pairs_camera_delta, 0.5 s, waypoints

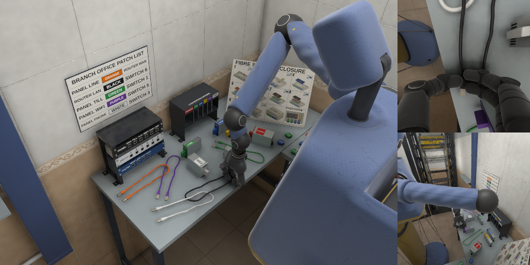R 151 212 1547, -5 69 73, -50 -64 58, 2, tips 0 -14 159, 15 8 158, -15 14 160. Base. Camera 1205, 1 -74 -67

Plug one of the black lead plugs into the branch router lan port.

position x=-66 y=-81 z=-126 rotation rx=-5.3 ry=+6.7 rz=+3.1 grip=-2 thumb thumb_x=+0 thumb_y=+14 thumb_z=-10 index index_x=+0 index_y=-7 index_z=-4 middle middle_x=+0 middle_y=-13 middle_z=-6 | base forward=+0 left=+0 turn_left=+0.0
